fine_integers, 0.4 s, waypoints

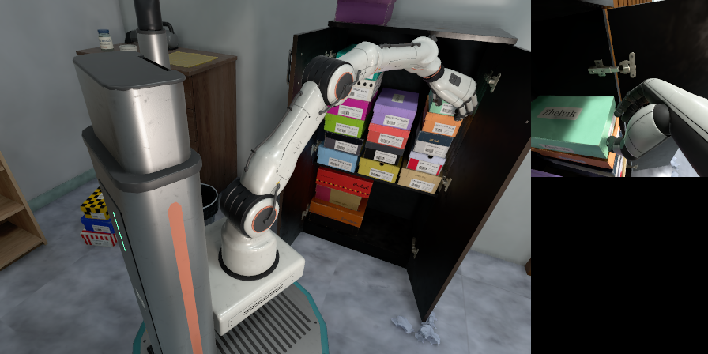R 915 -93 883, 63 20 -75, 31 -95 0, 46, tips 21 33 176, 30 100 178, 5 100 178, -18 101 173, -39 104 155. Base. Camera -293 -448 1227, 56 62 -55, 76 -65 4
91495,-9278,88309,-28058,-4406,-10684,4643,2131,3257,17624,2984,10026,17800,547,10033,17780,-1766,10086,17286,-3924,10394,15500,0,0,0

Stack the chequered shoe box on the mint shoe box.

86497,-11468,88323,-28054,-4401,-10724,4680,2159,3232,17630,2981,10048,17804,549,10061,17777,-1769,10079,17290,-3912,10429,15499,1,-12,-6
